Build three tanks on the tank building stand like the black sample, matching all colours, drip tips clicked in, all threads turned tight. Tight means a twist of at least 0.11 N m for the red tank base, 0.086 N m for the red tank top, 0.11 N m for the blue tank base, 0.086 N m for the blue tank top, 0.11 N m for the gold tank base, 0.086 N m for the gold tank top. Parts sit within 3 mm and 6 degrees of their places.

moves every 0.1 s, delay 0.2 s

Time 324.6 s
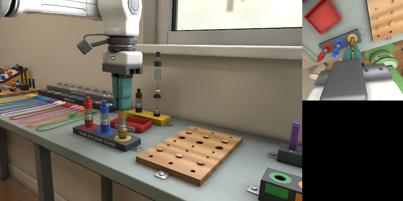C512 R483537393500600501564500423011e434476326

R500510499500520500500e497495503
R499507499500519500500
R499506499500512500500
R500506499
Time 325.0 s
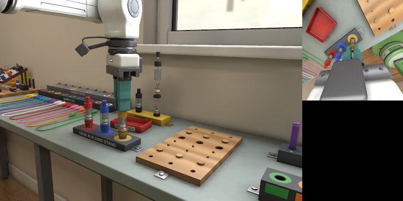C512 R483538393500600500541500409011e433473327

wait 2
R500504499
R500501499
R500500499
R500498499
hold
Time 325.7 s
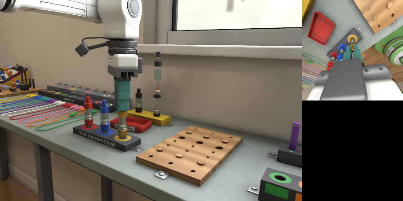C512 R483538393500600501537501407011e432473327

hold
R500498500499500500514
hold
hold
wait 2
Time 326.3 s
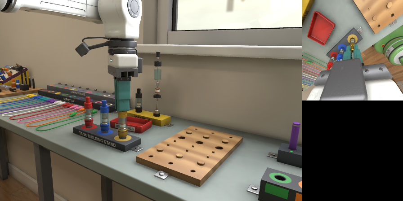C512 R483538393500600500537500407016e432473328

hold
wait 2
R499489499
R500477499500500500535
R500466500
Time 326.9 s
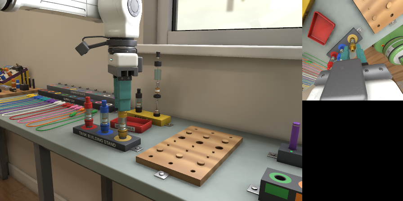C512 R483538393500600500537500407025e432472328

R500462500
R500467500
R500476500
R501488500
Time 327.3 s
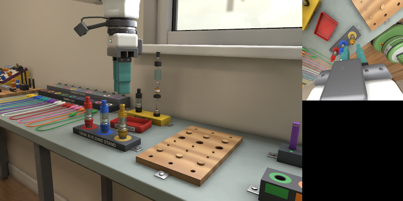C512 R483524393500600500537500407028e430467330

hold
R500500500
hold
hold
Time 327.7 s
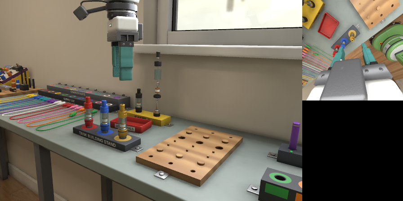C512 R483519393500600500537500407060e429466330

hold
hold
hold
hold
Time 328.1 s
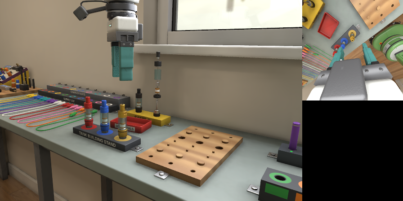C512 R483519393500600500537500407060e429466330

hold
hold
hold
hold
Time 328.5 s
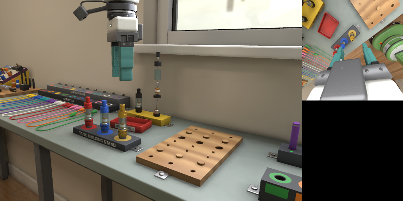C512 R483519393500600500537500407060e429466330

done
